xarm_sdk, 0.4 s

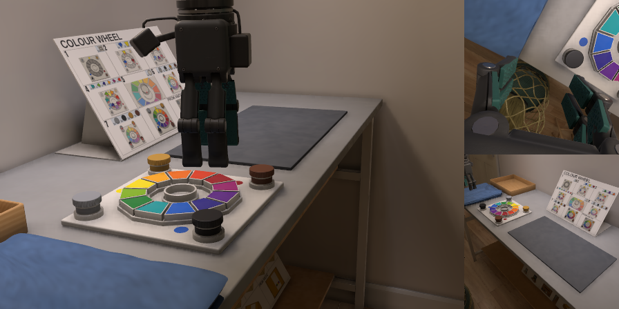R 483 154 171, 0 0 -100, 40 -92 0, 76. Camera 143 639 343, 52 -80 -30, -85 -53 -3
arm.set_servo_cartesian([483.2, 154.3, 171.4, 179.9, 0.2, 23.7])
arm.set_gripper_position(573)

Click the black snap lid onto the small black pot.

finish()
